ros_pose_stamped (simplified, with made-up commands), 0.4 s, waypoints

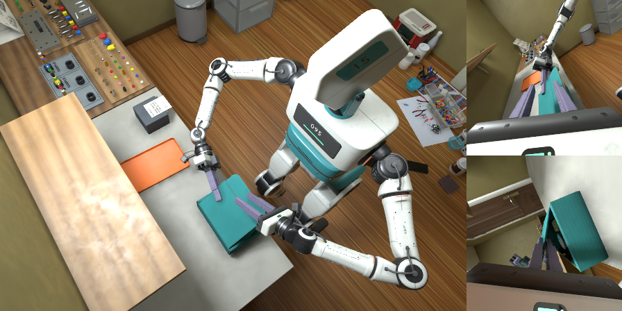R 483 -72 907, 28 95 -17, -53 0 -85, 8. L 435 8 998, 14 -92 -37, -88 5 -48, 49. Base. Camera 752 282 2120, -31 -34 -89, -80 60 4
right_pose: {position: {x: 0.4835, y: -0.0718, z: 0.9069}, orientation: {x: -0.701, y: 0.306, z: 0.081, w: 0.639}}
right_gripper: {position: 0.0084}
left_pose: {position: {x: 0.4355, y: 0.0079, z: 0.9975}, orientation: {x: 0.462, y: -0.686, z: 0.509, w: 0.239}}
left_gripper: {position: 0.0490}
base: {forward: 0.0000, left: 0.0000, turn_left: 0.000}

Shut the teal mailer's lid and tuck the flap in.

right_pose: {position: {x: 0.4839, y: -0.0719, z: 0.9059}, orientation: {x: -0.700, y: 0.307, z: 0.082, w: 0.640}}
right_gripper: {position: 0.0004}
left_pose: {position: {x: 0.4230, y: -0.0078, z: 0.9704}, orientation: {x: 0.455, y: -0.686, z: 0.517, w: 0.233}}
base: {forward: 0.0001, left: 0.0000, turn_left: 0.000}
